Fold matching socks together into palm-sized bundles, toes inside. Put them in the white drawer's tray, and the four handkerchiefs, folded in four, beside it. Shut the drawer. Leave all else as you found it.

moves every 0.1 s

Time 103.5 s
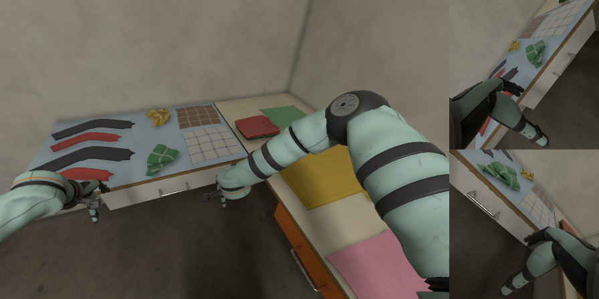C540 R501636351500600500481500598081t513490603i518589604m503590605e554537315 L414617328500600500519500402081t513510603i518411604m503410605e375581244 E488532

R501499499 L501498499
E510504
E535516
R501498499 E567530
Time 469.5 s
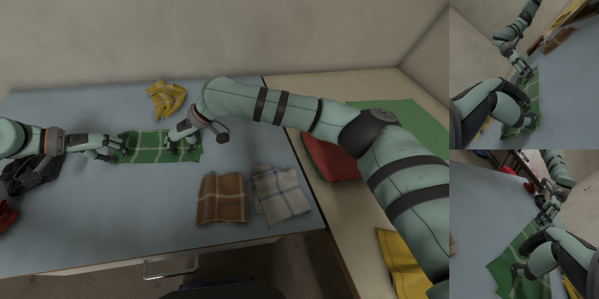C555 R473607324495600500401495486029t513520604i518561605m503561605e565562302 L430606319532594513413534464019t513476605i518444605m504445605e368557241 E495538

Rt501482500i500504500
Rt501484500
hold
Lt499511501
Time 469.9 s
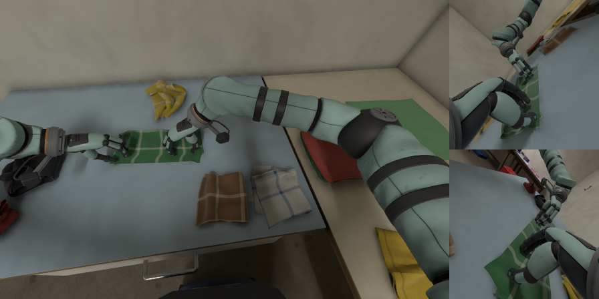C555 R473607325495600500401495486039t513512604i518564605m503564606e565562302 L430606319532594513413534464019t513476604i518444605m504445605e369557241 E495538

R502496500t500490501
R502490499t500491501i500499500m500499500
R500484499t499507500i500496499m500497499
R499482498500501499500t499505500i500502500m500502500
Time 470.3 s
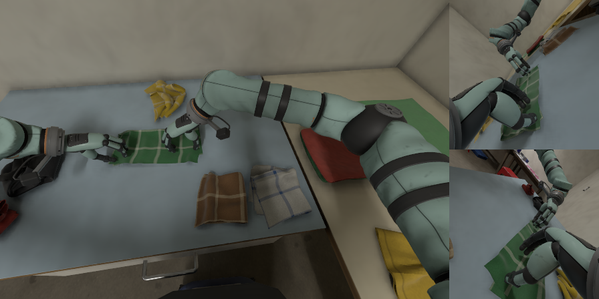C555 R473602324495600500401495486042t513507605i517562605m503562605e565559302 L430606319532594513413534464020t513477604i518444605m504445605e368557241 E495538

R497481497t499506500
R495481497500500499500t500504500
R496485497 Lt499509502
R497489497500500499500t500502500i500501500m500501500
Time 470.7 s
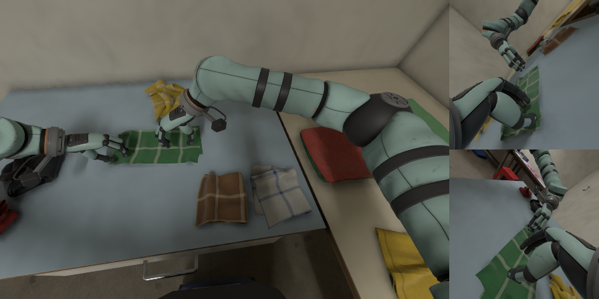C555 R471596323497600500401497487041t513512604i518565605m503565605e563554303 L430606319532594513413534464020t513477604i518444605m504445605e368557241 E495538

R498493498500500499500i500501500
hold
Ri500501500
hold
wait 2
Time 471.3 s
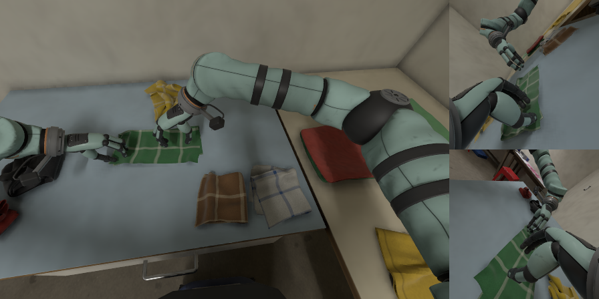C555 R471595323498600500401498487042t513512604i518566605m503566605e563553303 L430606319532594513413534464019t513476605i518444605m504445605e368557241 E495538

R496498498 L501494499
R491497497 L501486499t499511501i500499500m500499500
R487497496 L500482500500501501500t500506500
R485497494 L500482501499502502500t501498499i500497500m500497500
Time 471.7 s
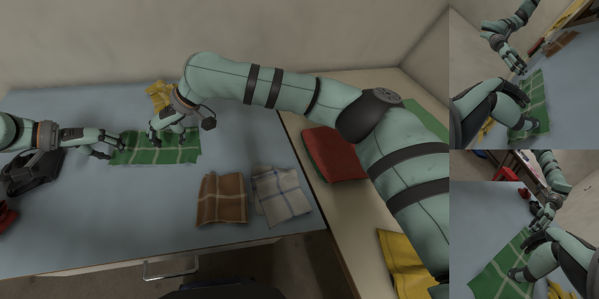C555 R466594322498600499401498487042t513512604i518566605m503566605e560553303 L430600318531594512413533465030t512486606i518444605m504444605e368554240 E495538

R484498494 L501485506499503504500t501495499m500497500
R482499494 L500488511498504506500t501496499i500497500m500496500
R481500494 L500491514498506508500t500499500i500497501m500496500e509497524
R481500495 L500492516498506508500t500501500i500497501
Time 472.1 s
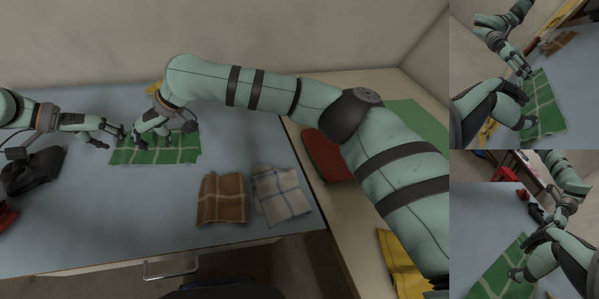C555 R458594319498600499401498487042t513512604i518566605m503566605e552552303 L430596324522597508407524471030t513482605i518440605m504439605e371552247 E495538

R481500495 L500493517497506508500t500503500i500496500m500497500
R481500495m500501500 L501495516498506508500t500501500i500498500
R480500496 L502498514499505507500t500503500i500497500m500497500
R479501497t500499500i500501500 L503500513499504506500t500502500i500499500m500498500
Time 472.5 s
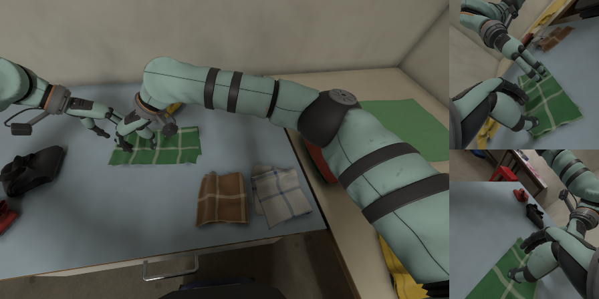C555 R448595318498600499401498487042t513512604i518566605m503567605e543553301 L430595331513599503403513478035t513484605i518437606m504437605e376552257 E495538

R477503497 L504501513499504505500t500503500i500497500m500497500
R476504498 L505503512499504505500t500501500i500499500m500499500
R478504498 L506504511500504505500t500503500i500497500m500498500
R480504498m500501500 L506504510500503504500t500502500
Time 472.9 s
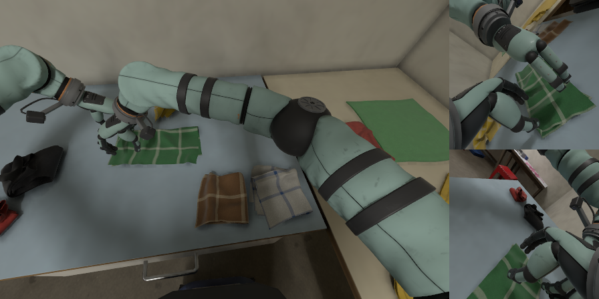C555 R438598318498600499401498487043t513511604i518567605m503567605e531554298 L431598337506600501401506484040t512487605i518435606m504434606e382553265 E495538

R485502498 L505503507500503503500t500503500i500497500m500498500
R491501498 L503501504500502503500
R497500499 L502500502500501502500i500499500
hold
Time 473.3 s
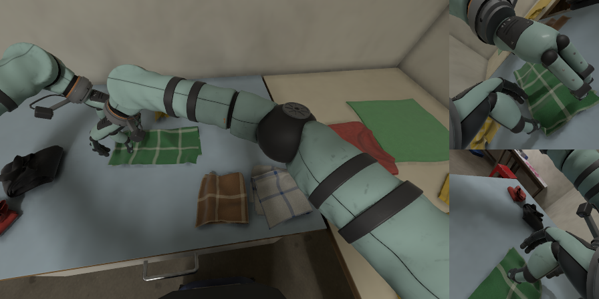C555 R434599318498600499401498487044t513511604i518567605m503568605e525554295 L432599339503600500401503487043t512489605i518432606m504433606e385554269 E495538

hold
hold
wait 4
R500502498 L501502498
R499506498 L501507498
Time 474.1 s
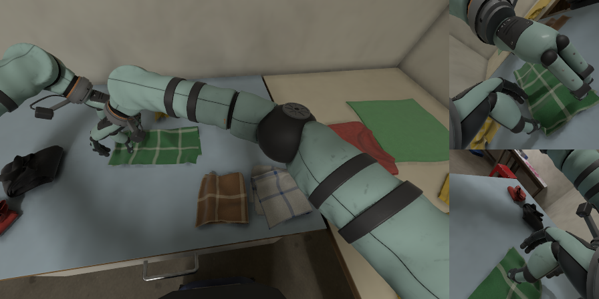C555 R434599318498600499401498487044t513511604i518567605m503568605e525555295 L432599339503600500401503487044t512489605i518432606m504433606e385554269 E495538

R498510498 L501511498
R497512498 L500512499
R498510498 L500510499
R500507499 L501508498
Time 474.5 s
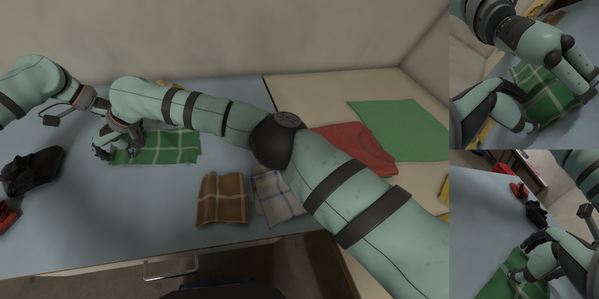C555 R432605317498600499401498487044t513511604i518567605m503568605e523558294 L432605338503600500401503487044t512489605i518432606m504433606e385557269 E495538

R501505499e497502498 L502506498
R501504498500500501500e498501498 L501504499
R502503498 L501503499
L501504499
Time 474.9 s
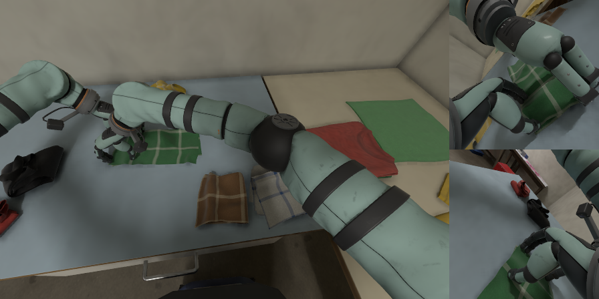C555 R432607318497600499401497487043t512512604i518567605m503568605e522558294 L432607339503600500401503487044t512489605i518432606m504433606e385558269 E495538

R501502499
Rt501499500
Rt502499500 Lt501499500
hold
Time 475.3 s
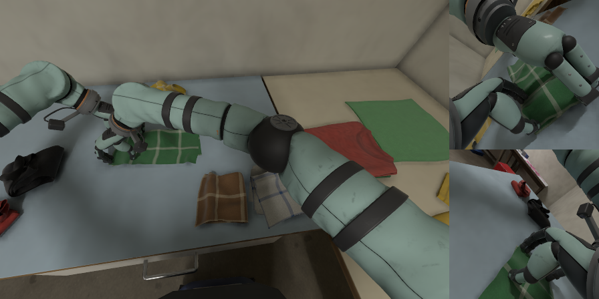C555 R432607318497600500401497487044t512511604i518567605m503568605e522558294 L432607339502600500401502487044t512489604i518432606m504433606e385559270 E495538

Lt501499500
R503501500 Lm500499500
R506501501t503499501 Lt501499500
R507501501
R506501500
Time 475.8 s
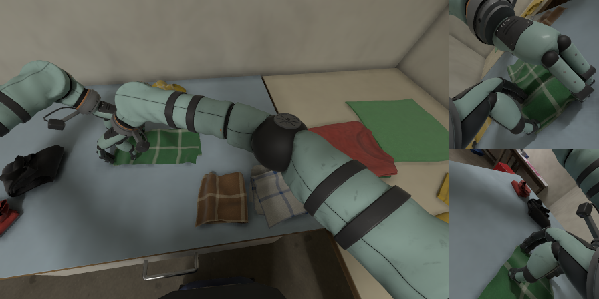C555 R433607318497600500401497487041t513514604i518567605m503568605e524559295 L432607339502600500401502487044t512489604i518432606m504432605e385559270 E495538

R506501501t502496501 Lt502499501
R507502501t501495501
Rt501494501
R503502500t500494500
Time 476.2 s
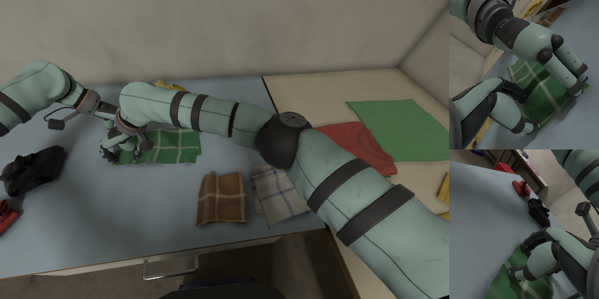C555 R435607319497600499401497487041t514514605i518567605m503568605e525559296 L432607339502600501401502487044t513489605i518432606m504432605e385559270 E495538

Rt500493500
Rt500493500
Rt499497500i500498500m500498500 Lt501499500i500502500m500502500
R503502500500500500500t499503500 Lt501496500i500503500
R503503500500500499500t500509499i500494499m501497499 L502504499t501488499i500508499m500504499
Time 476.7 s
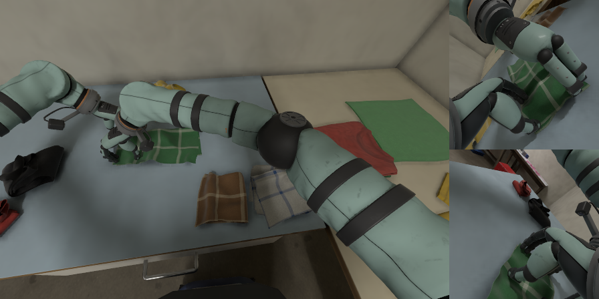C555 R435607319498600499401498487040t513514604i518566605m503566605e526559296 L432607339502600501401502487042t513489604i518434606m504434605e385559270 E495538

R503503501t501517497i500489499m501494499 L503503500t502478496i499514497m500507498
R503503501t501525494i500485497m500491498 L504503500t503469491i499519495m500511497
R503502500t501524493i500485497m500491498 Lt502474492i499516496m500511498
R504501500t501515496m500492499 L503501499t501488496i500509498
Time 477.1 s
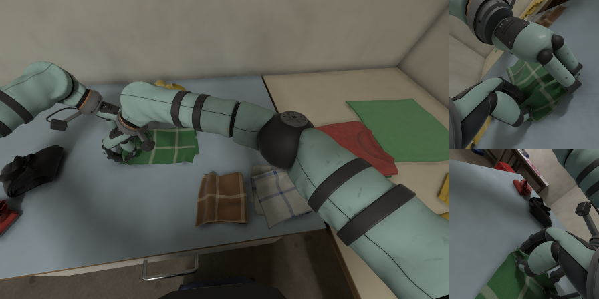C555 R436608318498600499401498487005t514536599i518551603m504557603e526559295 L433608339503600500401503487003t515463599i517450602m504445602e386559269 E495538

Rt500504499i500495499 L503500499t499500501i500503500m500504501
R504500499t500496503i500499501m500498501 L503500499t499503502i500501501m500501501
R504500499t499494503i500500501 L503500499t499504502i500499501m500499501
R504501499t499494503m500499501 L503500499t499508503i501496502m500498502
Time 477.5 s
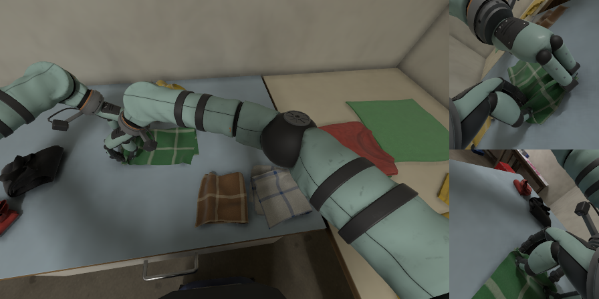C555 R437608319498600499401498487007t514533602i518551604m504555604e528559296 L434608339503600500401503487004t514466601i517452603m504447603e386559270 E495538

R504501500i500501501 L503500499t499511504i501493503m500497503
R504501500 L503500499t499508503i501494502
R504501500t500501500i500499500m500498500 L503501500t500503502i500496501m500498501
R504502500t500502500i500497500 L503502500t500496500i500502500m500500499
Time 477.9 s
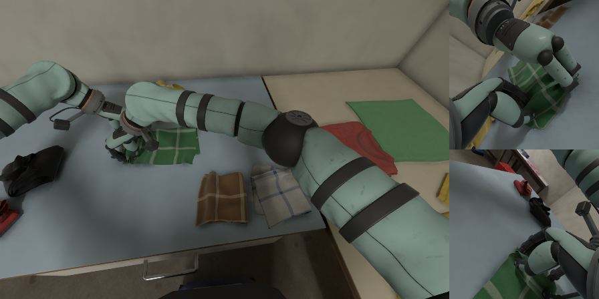C555 R437608319498600499401498487008t513532603i518551604m504553604e528559297 L435607339503600500401503487013t513472604i518447605m504446605e386559270 E495538

R504502500t501508497i500493498m500496499 Lt501490497i500507498m500502499
R505501501t501513495i499491497m500494499 L503502500t502482493i499512496m500505498
Rt502519491i499487494m500492497 L503502500t503476488i499516493m500509497
R504501500t503518491i499486494 L503501499t503479489i499514494
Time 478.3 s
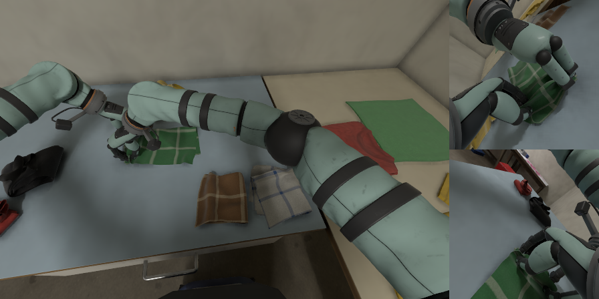C555 R439608319498600499401498487000t513536601i517549604m504549603e529559297 L435608339503600500401503487000t513464601i517452603m504450603e387559270 E495538

R504501499t504521489i499483493m500492497 L503500499t503479489i500515494m500506498
R504501500i499483492 L503500500m500506498
R504501500t504521488i500482492 L503501500t503478488i499516493m500507498
R504501500t504522488i501481492m501492497 L503501499t502477487m500507497
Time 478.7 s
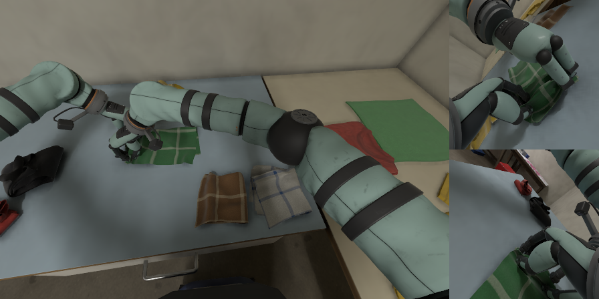C555 R439607319498600499401498487000t513537601i517549604m503548604e530559297 L436608339503600500401503487000t515463602i521453603m503451603e387559271 E495538

Lt502476487i495515493m501507497
Li496516493m501507497
Rt503523488i498480491m500491496
Li498518492m500508497
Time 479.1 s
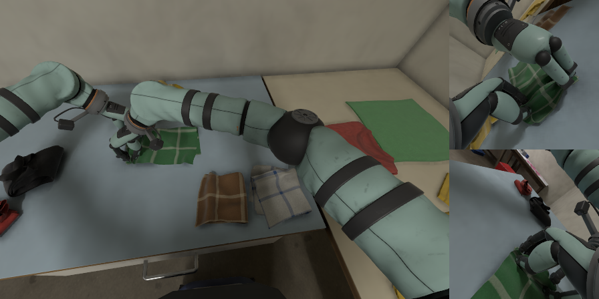C555 R440607319498600499401498487000t514537602i519549605m504548604e531559298 L437608339503600500401503487000t511463602i515452604m504451604e387559271 E495538

Rt503524487 Lt505476487
hold
Ri498480490m500490495 Lt506475486
R502500499 L501500500i501519491m501508496
R503497500 L502496500
R504491500 L503490500
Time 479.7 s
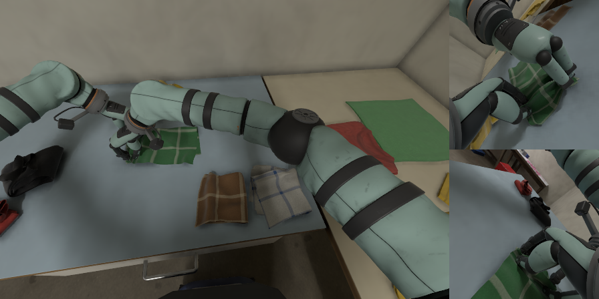C555 R440607319498600499401498487000t513537602i516549605m504548604e531559298 L437607339503600500401503487000t512463602i517452604m504452604e387559271 E495538

R505484499i500479490 L504483500e502491504
R506479498 L505479499e502488504
R506478498 L507478499
R507478498 L508478499
